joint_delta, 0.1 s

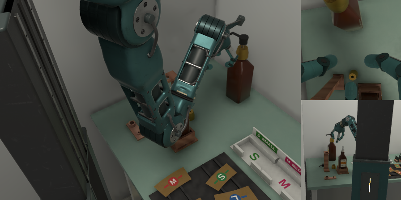R joints -40 4 128 22 -78 150, 367 299 245, 24 24 -94, -26 -92 -30, 46, tips 0 -31 152, 27 16 152, -27 16 153. Torso joints 783. Base. Camera 59 -488 872, 7 73 -68, 97 -19 -11

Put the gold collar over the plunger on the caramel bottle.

R513469529569456413500t500501500i500500500m500500500 B500500500
